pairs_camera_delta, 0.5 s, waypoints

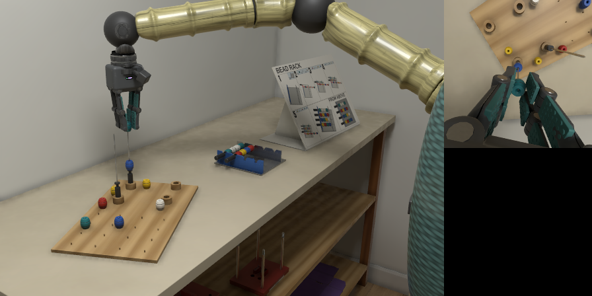R -244 -68 1246, -1 95 33, -82 18 -54, 18. Base. Camera 541, 1 -94 -33

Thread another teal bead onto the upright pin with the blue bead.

position x=-1 y=+73 z=+26 rotation rx=+0.0 ry=-0.1 rz=+0.2 grip=+15 | base forward=+0 left=+0 turn_left=+0.0
